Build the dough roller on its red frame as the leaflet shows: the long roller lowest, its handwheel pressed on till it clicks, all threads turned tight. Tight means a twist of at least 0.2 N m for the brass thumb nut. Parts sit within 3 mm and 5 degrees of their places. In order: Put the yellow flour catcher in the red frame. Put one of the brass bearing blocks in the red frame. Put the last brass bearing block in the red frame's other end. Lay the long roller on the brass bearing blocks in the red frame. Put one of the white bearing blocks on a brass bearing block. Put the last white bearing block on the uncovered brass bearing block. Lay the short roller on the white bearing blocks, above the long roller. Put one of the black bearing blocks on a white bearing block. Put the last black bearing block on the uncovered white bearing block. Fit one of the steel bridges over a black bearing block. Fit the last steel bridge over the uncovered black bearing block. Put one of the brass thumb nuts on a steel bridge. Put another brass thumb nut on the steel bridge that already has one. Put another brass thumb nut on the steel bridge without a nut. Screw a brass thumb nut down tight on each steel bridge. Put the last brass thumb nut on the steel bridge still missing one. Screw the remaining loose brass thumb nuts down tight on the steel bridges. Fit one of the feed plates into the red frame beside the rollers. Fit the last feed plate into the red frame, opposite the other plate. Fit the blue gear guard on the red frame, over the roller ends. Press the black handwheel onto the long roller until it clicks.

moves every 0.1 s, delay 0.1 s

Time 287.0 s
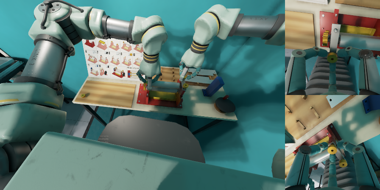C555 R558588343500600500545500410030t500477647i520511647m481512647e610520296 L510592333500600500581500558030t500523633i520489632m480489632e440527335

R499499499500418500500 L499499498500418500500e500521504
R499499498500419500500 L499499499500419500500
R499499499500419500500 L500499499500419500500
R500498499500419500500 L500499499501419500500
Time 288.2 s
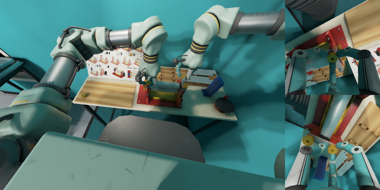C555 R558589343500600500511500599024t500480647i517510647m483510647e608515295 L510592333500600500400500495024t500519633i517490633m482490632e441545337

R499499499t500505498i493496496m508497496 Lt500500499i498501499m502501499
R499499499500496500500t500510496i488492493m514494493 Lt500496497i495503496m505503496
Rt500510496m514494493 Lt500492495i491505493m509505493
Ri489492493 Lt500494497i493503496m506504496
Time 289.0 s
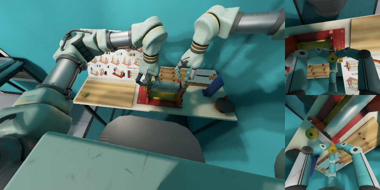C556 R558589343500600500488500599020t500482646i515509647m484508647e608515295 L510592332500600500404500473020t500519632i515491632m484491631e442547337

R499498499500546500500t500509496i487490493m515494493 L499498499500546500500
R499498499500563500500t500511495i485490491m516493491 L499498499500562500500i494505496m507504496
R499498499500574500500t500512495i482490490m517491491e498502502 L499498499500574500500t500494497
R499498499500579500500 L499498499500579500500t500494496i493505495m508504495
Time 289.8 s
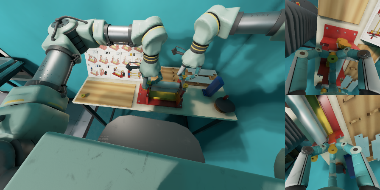C555 R558588343500600500594500535019t500482646i516508647m486509647e608516295 L510592332500600500452500588020t500518632i515491632m484492631e440537336

R499499500500581500500 L499498499500581500500
R500499500500581500500 L500498500500581500500
R500499500500582500500 L500498500500581500500
R500499500500582500500 L500498500500581500500
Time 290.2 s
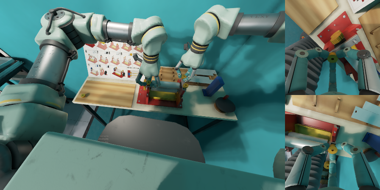C555 R558588343500600500587500451019t500482646i516509647m486509647e609518296 L510592332500600500536500593020t500518632i515491632m484492631e440531336

R500499500500582500500 L500498499500581500500
R500499500500581500500 L500498499500582500500
R501499499500581500500 L500498499500582500500
R501499499500581500500 L500498499500582500500
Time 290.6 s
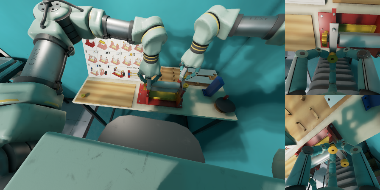C555 R558588343500600500518500402019t500483646i516509647m486509647e610520296 L510592333500600500595500533020t500518632i515491632m484492631e441526335

R501499499500581500500 L500498499500581500500
R501499499500581500500 L500498499500581500500
R501499499500581500500 L500498499500581500500
R500499498500581500500 L500498499500582500500i492507494
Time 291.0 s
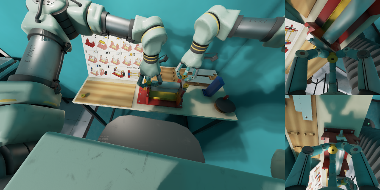C555 R558589343500600500437500422019t500483646i516509647m486509647e611523296 L510592332500600500586500449020t500518632i515491632m484492631e441522333

R500499498500582500500 L500498499500582500500
R500499498500582500500 L500498499500582500500
R500499498500581501500 L500498499500581500500
R500499498500579501500 L500498499500579500500
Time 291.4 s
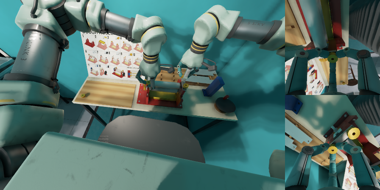C556 R558589343500600501400500498019t500483646i516509647m486509647e611526297 L510592332500600500515500401020t500518632i515491632m484492631e441518332

R500499498500569501500 L500498499500569500500
R499499498500556500500t500509496i486493493m512494494 L500498499500556500500t500495497i494506496m507504496
R499499498500537500500t500503499i495498498m504498498 L500498499500537500500t500498499i498502499m502501499
Rt500499500i501500500m499500500 Lt500501500i501500500m499500500
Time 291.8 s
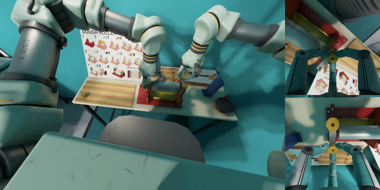C556 R558589343500600500424500565020t500483646i516509647m486509647e612530297 L510592332500600500446500416020t500519632i515491632m484492631e442516332

R499499498500498500500t500498500i502501500m498501500 L500498498500498500500t500502500i502499500m498499500
R499499499500478500500t500497500i503501500m498501500 L499499498500478500500t500503500i503498500m498498500
R499499499500455500500t500497500i503501500m498501500 L499499499500455500500t500502499
R499498499500437500500i502501500 L499499499500438500500
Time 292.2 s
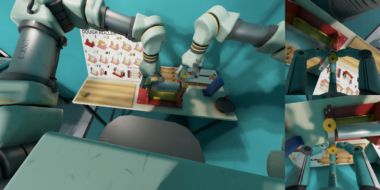C555 R558589343500600500423500564026t500479646i519510647m482510647e612530297 L510592332500600500447500415026t500522632i518490632m481490632e442516332

R499498499500426500500 L499499499500426500500t500501500i501499500
R500498499500421500500m498501500 L499499499500421500500m499499500
R500498499500419500500e496485499 L499499499500419500500i501500500
R500499499500419499500 L500499499500419500500i501500500e499515505
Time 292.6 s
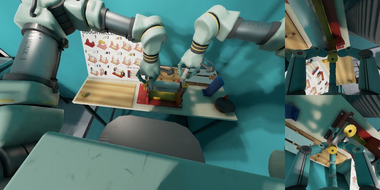C555 R558589343500600500400500493029t500478647i520512647m481511647e611527297 L510592333500600500520500402029t500523632i519489632m481489632e441518332

R499499499500419499500 L500499499500418500500
R499499499500419500500t500499500 L500499499500418500500
R499499499500418500500 L499499499500418500500
R500498499500418500500 L499499499500419500500
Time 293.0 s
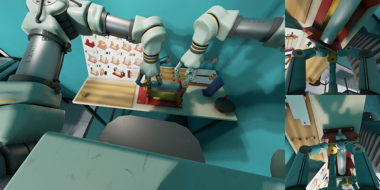C555 R558589343500600500441500419030t500477647i520511647m480512647e610523296 L510592333500600500588500453029t500523632i520489632m480489632e441522334

R500498499501418500500 L499499498500419500500
R499498499501419500500 L499499498501419500500
R499499499500419500500 L499499498500419500500
R499499499500419500500 L500499499500419500500
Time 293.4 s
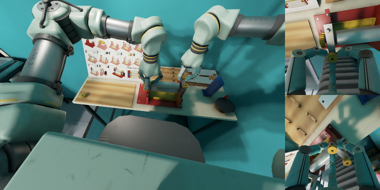C555 R558589343500600500524500403030t500477647i520511647m480512647e610520296 L510592332500600500593500537029t500523632i520489632m480489632e440526334

R500498499500418500500 L500499499500418500500
R501499498500418500500m503503499 L500499499500418500500
R500499498500418500500 L500499499500418500500
R499499498500419500500 L500499499500419500500
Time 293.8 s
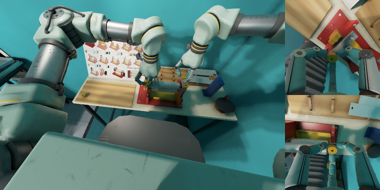C555 R558589343500600500590500456030t500477647i520511647m480512647e609518295 L510592332500600500531500595029t500523632i520489632m480489632e440530335

R499499499501419500500 L499499499500419500500
R499498500501419500500 L499499499500419500500
R500498499500418500500 L499499499500418500500e502524503
R500498499500418499500 L499499499500418500500
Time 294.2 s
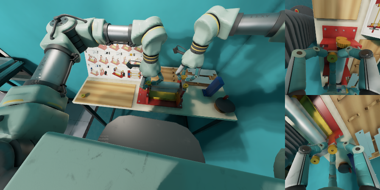C555 R558589343500600500591500541030t500477647i520511647m481512646e609517295 L510592333500600500447500585029t500523632i520489632m480489632e440536336

R500499499500418499500 L500499499500418500500
R499499499500421500500t500504500i496498500m503498500 L500499499500421500500t500496500i497502500m503501500
R499499499500431500500t500505500i495498500m503497500 L500499498500431500500t500495500i496502500m504502500
R499499499500445500500t500505500i495498500m503497500 L499499499500445500500t500495500i496502500
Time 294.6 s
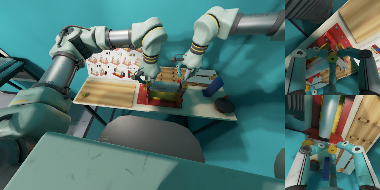C555 R558589343500600500528500596027t500479647i519510647m482511646e608515295 L510593333500600500401500514026t500521632i518490632m481489632e441543337

R500498499500464500500t500501500i495497500m504498500 L499499499500465500500t500501500i496502500m504502500
Rt500502499i498499499m501500500 L500499499500481500500t500501500i499500500m501500500
Rt500506498i493495496m507497497 Lt500497498i495502497m504503497
Rt500511495i487491492m513494493 Lt500494497i492504495m507505495
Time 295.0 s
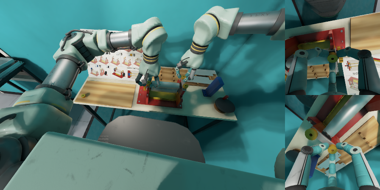C555 R558589343500600500488500599022t500481647i516510648m483509647e608515295 L510593333500600500403500475023t500520633i516491633m484490633e442547337

Rt500510496i488491493m512495494 Li493504495
Rt500509496 Lt500494497
R499498499500511500500t500513494i483488490m516492491 L499498498500512500500t500491496i489506493m510506494
R499498499500530500500t500516492i479486486m520490488 L499498498500532500500t500489494i487507491m512507492
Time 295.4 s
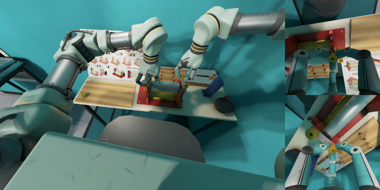C556 R558589343500600500488500599020t500482646i515510647m484508646e608515295 L510593332500600500403500474020t500519632i515492632m485491632e442547337

R499498499500549500500 L499498499500552500500t500489493i486508490m514508490
R499498499501561500500m520490488 L500498499500564500500t500489493
R499498499501566500500 L500498499500569500500i486510489m515507490
R499498499501568500500t500518491i477486485m521490487 L500498499500570500500t500488492i484511487m516508488
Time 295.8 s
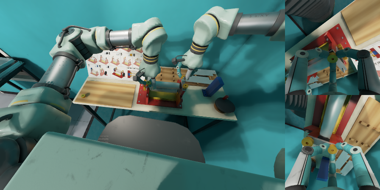C556 R558589343500600500536500593019t500482646i515509646m485508646e608515295 L510593332500600500403500525019t500518632i515491632m485492631e441544337

R499498499500568500500t500520489i474485482m524488485 L499498499500571500500t500486491i482512486m518509487
R499498499500568500500t500522487i472483479m526487482 L499498499500571500500
R499498499500568500500t500523487i471482478m527486481 L499498499500571500500
R499498500500568500500 L499498499500571500500i482512485m518509486
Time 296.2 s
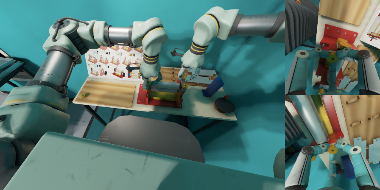C555 R558589343500600500589500546018t500483646i515509646m485508645e608517295 L510593333500600500447500585018t500517632i515491632m485493631e441537337

R499498500500568500500e499503501 L499498499500571500500
R500498500500568500500 L499498499500571500500
R500498500500568500500 L499498499500571500500
R500498500500568500500 L499498499500571500500
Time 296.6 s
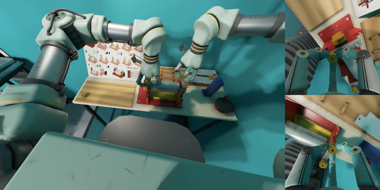C555 R558589343500600500597500475018t500483646i515509646m485508645e609518296 L510592333500600500520500598018t500517632i515491632m485493631e440532336

R500498500500568500500 L500498499500571500500
R500498500500568500500 L500498500500571500500
R500498499500568499500 L500498500500571500500
R500498499500569499500 L500498500500571500500
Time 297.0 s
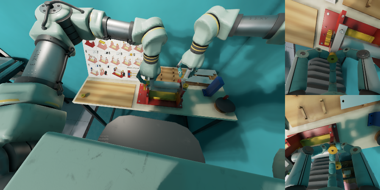C555 R558589343499600500556500417018t500483646i515509646m485508645e609519296 L510592332500600500582500557018t500517632i515491632m485493631e441527335

R500498499500569500500 L500498500500564500500
R500498499500568500500m528487481 L500498500500551500500
R501498499500561500500 L500498500500538500500
R501498499500549500500 L500498500500530500500
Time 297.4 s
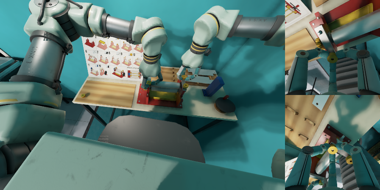C555 R558589343500600500486500401018t500483646i515509646m486508645e610521296 L510592332500600500600500494018t500517632i514491632m485493631e441523334

R501498499500537500500 L500498499500527500500i483513485m519508486
R501498498500529500500 L500498499500526500500
R501498498500526500500i468486478m525485482 L500498499500526500500
R501498498500525500500 L500498500500526500500
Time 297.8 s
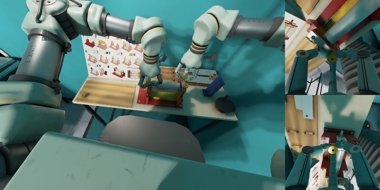C556 R558589343500600500447500415019t500483646i518505647m488510645e610523296 L510592332500600500594500465018t500517632i515491632m485493631e441522333

R501498497500525500500t500521488i466489478m524483482 L500498500500526500500
R501498497500525500500 L500498500500526500500
R501498497500523500500i464492477m523481482 L500498499500523500500
R500498497500518501500 L500498499500518500500
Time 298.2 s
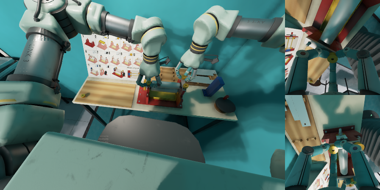C556 R558589343501600500427501432019t500484646i519503646m488512645e610523296 L510592332500600500580500440018t500517632i514491632m485493631e441521333

R500498497500513501500t501521488i463494477m522479481 L500498499500513500500
R499498498500510501500t501518490i467498481m521478483 L500498499500510500500
R499498499500508500500t501515493i472501486m516480487 L501498499500509500500i484514485m519507486
R498498499500508500500t501517491i469500483m520477483 L501498499500508500500
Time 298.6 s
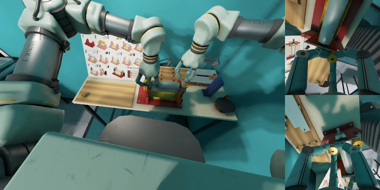C556 R558589343500600500417500444018t500484645i516503645m487513646e611524296 L510592332500600500570500429018t500517632i514491632m485493631e441520333

R498498499500511500500t501519489i467498480m523476480 L501498499500511500500
R498498499500516500500t501521488i466496479m525476478 L500498499500516500500
R498498500500520500500t501521488i466496479 L500498499500521500500
R498498500500523500500t501521488i466497479m524476479 L500498499500524500500
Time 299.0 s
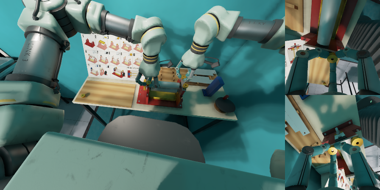C555 R558589343500600500411500455018t500484645i515505645m485511646e611525296 L510592332500600500561500421018t500517632i514491632m485493631e441520333

R498498500500524500500t501521488 L501498499500526500500i484515485m520506486
R498498500501525500500 L501498499500526500500
R498498500501522500500 L501498499500524500500
R499498500501518500500t501521488i466498479m524475479 L500498499500519500500
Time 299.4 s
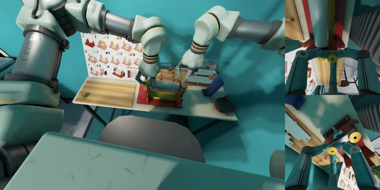C555 R558589343500600500402500479018t500484646i514505645m485511646e611526297 L510592333500600500538500407018t500517632i514490632m484493631e441519333

R499498500500513500500 L501498499500514500500
R499498501500510500500 L501498499500511500500i486518485m521504486
R499498501500509500500 L500498499501509500500
R499498501500509500500t501520488 L500498498501509500500i488518486m518508487
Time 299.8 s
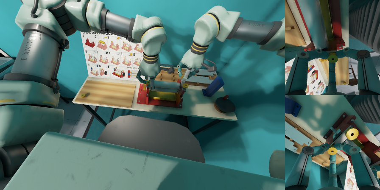C555 R558589342500600500400500493018t500484645i514507646m484510646e611526297 L510592333500600500523500403017t500518632i512490631m487490631e441518333

R499498501501509500500 L500498498501509500500
R499498501501509500500 L500498498500509500500
R499498501501508499500t501520489i466498479m525475478 L500498498500509500500
R499498501500508499500 L500498498500509500500i488519486m516510488
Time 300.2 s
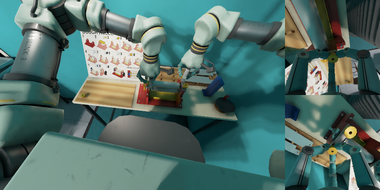C555 R558589342500600500400500502018t500484645i514507646m484510646e612527297 L510592333500600500514500401017t500518632i512490631m487489631e442518332

R499498501500508499500 L500498498500509500500
R499498501500509500500 L500498498500509500500
R499498501501509500500 L500498498500509500500
R499498501501509500500 L499498498500510500500
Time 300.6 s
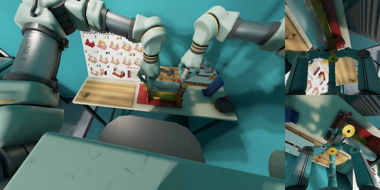C555 R558589342500600499401500511018t500484645i513507646m483509646e611527297 L510592333500600500505500400017t500518632i512490631m487490631e442518332

R499498501501509500500 L499498498500510500500
R499498501501509500500 L499498498500510500500
R499498501501509500500t501520489i466499479 L499498498500509500500
R499498501500509500500 L499498497500509500500t500485490i490519486m516509488
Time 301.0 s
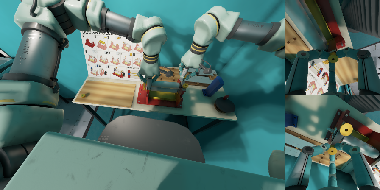C555 R558589342500600500402500519018t500484645i514507646m483509646e611528297 L510592333500600500495500400018t500518632i512490631m486491631e442517332

R499499499500500500500 L499499499500500500500
hold
hold
Rt501519489i468498480m526476477
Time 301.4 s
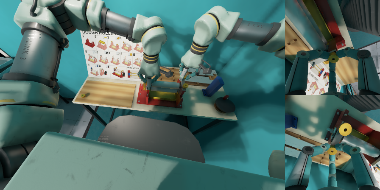C555 R558589342500600500402500520018t500484645i512509645m483509646e612528297 L510592333500600500494500400018t500519632i512491631m486491631e442517332

Li490519487m516508489
Rt501518490i470495481m528478478 Lt500485490i490518487m515508489
Rt500509496i486496493m514489492 Lt500493496i494507495m508504496
Rt500499500i500500501m500500501 Lt500501500i499500500m501500500
Rt500499500i501501500m499500500 Lt500501500i501500500m499499500
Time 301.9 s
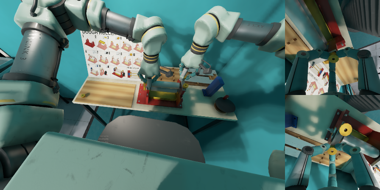C555 R558589342500600500402500520019t500483646i513508646m483509646e612528297 L510592333500600500495500400018t500519632i512490631m486491632e442517332

Rt500498500i501503500m497501500 Lt500502500i503500500m498499500
Rt500497499i502503499m497501499 Lt500503499i504500499m497498499
Rt500494500i506505500m495503500 Lt500505500i507498500m495497500
Rt500494500i507504500m497502500 Lt500504500i508498500m495498500
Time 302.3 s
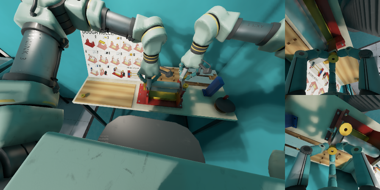C555 R558589342500600500402500520026t500480645i516510646m480511646e612528297 L510592333500600500494500400025t500523632i515489631m483489631e442517332

Rt500497501i504502501m500501500 Lt500499500i504500501m498500501
R499491498500499500500t500498501i505502501m500501500 L498492499t500502500i504499501m496498501
R499481498500498500500i502501501 L495482499500499500500
R499476498500489500500t500499500i501500500 L482477499500490500500
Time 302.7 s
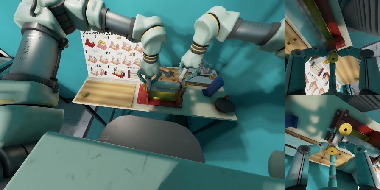C556 R558588342500600500402500520036t500475647i523514647m478513647e612528297 L510592333500600500494500400035t500526632i522487632m478487632e442517332

R499479496500475500500t500499500 L463480499500477500500
R499487495500461500500 L441489500500464500500
R498492494500451500500 L426496501500454500500
R498495494501447500500 L418503501500450500500
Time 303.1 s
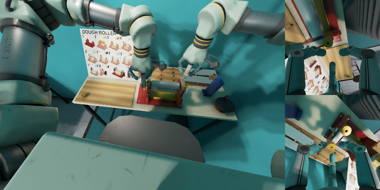C555 R558583341499600500400499494037t500474647i523513647m478513647e611523296 L499586333500600500518500402038t500527632i523487633m476486633e432514330

R498496494501445500500 L415507500500448500500
R499497493500445500500 L415511500500447500500
R499496493500445499500 L415513500500447500500
R499497493500445499500 L416515500500447500500
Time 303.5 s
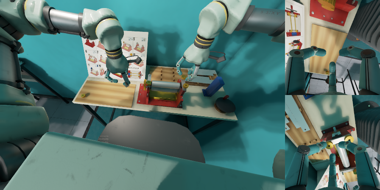C555 R558582340500600500420500440037t500474647i523513647m478513647e612521295 L473589334501600500568499426038t500527632i523487633m476486633e408518322

R499497493500445500500 L416516499500447501500
R499496494500445500500 L416517499500447501500
R500496494500445500500 L417516500500447501500
R500497493500444500500 L417516500500448501500
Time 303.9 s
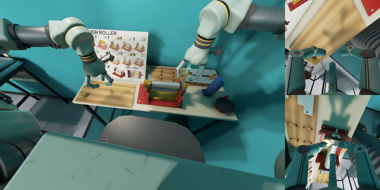C555 R557581338500600500467500405037t500474647i523513647m478513647e612518294 L447594334501600500597499475038t500527632i523487633m476486633e385526307

R500497493500444500500 L417516500500448501500
R500497493500444500500 L421517500500450501500
R500496493500445500500 L428519500500452501500
R500497493500445500500 L445523499500463501500
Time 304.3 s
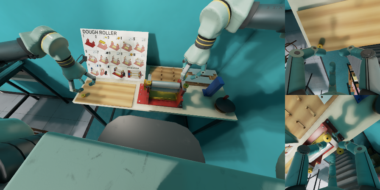C555 R557580337500600500527500404037t500474647i523513647m478513647e612516293 L421599335501600500595499530038t500527632i523487633m476486633e370536289

R501497493500445500500 L465528499500477501500
R501497494500445500500 L483527499
R501497494500445501500 L494522499
R500497493500444501500 L498514499
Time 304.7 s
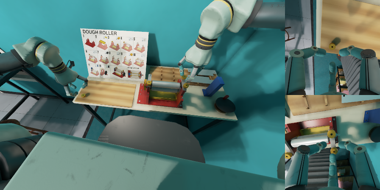C555 R557580335501600500576499435037t500474647i523513647m478513647e612514292 L410608335500600500584500554038t500527632i523487633m476486633e365543281

R500496493500444500500 L500506499
R500496493500444500500
R500496493500445500500
R500497493500445500500
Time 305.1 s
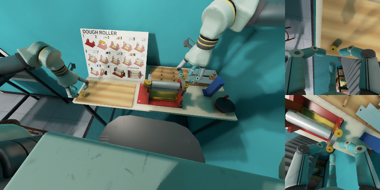C555 R557579333500600500599500489037t500474647i523513647m478513647e612512291 L409611335500600500584500554038t500527632i523487633m476486633e365544280

R500497493500445500500
R500497493500445500500
R500496493500445500500
R500496493500445500500
